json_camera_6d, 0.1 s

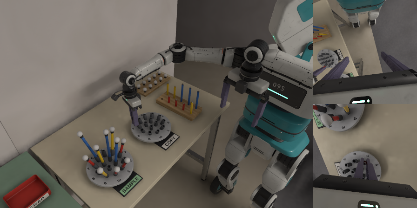R -110 96 1282, 8 82 56, -50 -45 74, 11. L 307 35 928, 0 76 65, 66 49 -57, 128. Base. Camera 988, 0 -76 -65
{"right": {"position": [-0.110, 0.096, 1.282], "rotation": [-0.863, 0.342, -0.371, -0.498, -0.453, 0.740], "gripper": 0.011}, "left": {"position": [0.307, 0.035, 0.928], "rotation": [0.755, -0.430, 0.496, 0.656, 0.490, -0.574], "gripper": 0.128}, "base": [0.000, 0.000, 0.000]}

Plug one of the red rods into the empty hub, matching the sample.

{"right": {"position": [-0.109, 0.096, 1.282], "rotation": [-0.864, 0.339, -0.373, -0.498, -0.453, 0.740], "gripper": 0.030}, "left": {"position": [0.307, 0.035, 0.928], "rotation": [0.755, -0.430, 0.496, 0.656, 0.490, -0.574], "gripper": 0.128}, "base": [0.000, 0.000, 0.000]}
